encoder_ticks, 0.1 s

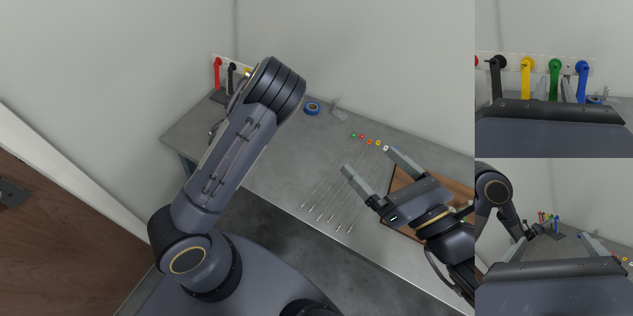R joints 5 -6 3 140 100 51 40, 376 -61 221, 56 83 -7, 83 -56 -5, 110. L joints -25 57 -59 122 -5 -95 -152, 569 305 117, 97 1 22, 2 -100 -2, 28. Torso joints 376. Camera 32 39 578, 47 31 -82, 54 -84 0
2100,1983,2087,3640,3184,2628,2500,110,1767,2699,1374,3441,1987,966,314,28,376

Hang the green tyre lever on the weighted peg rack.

2100,1983,2087,3640,3184,2628,2500,110,1767,2699,1374,3441,1988,966,314,28,376
